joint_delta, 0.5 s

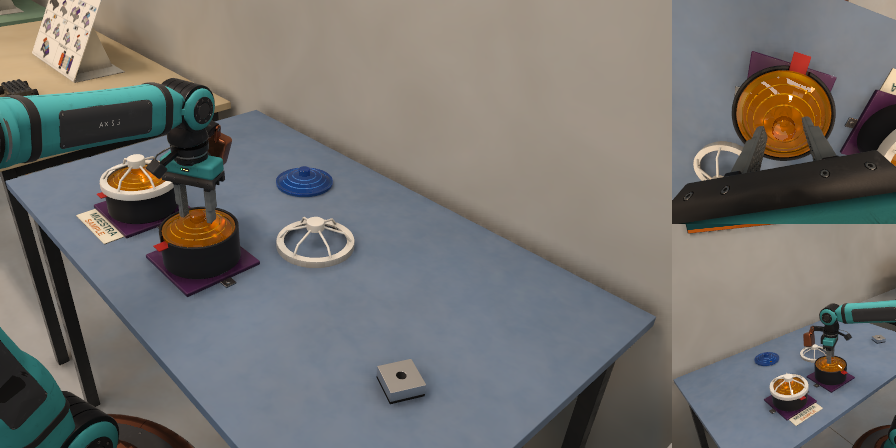R joints -8 -21 123 0 78 -11, 436 50 117, 0 0 -100, -32 95 0, 50. Base. Camera -217 -807 757, 67 52 -53, 63 -78 2

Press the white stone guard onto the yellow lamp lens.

R507503474500524498508 B500500500
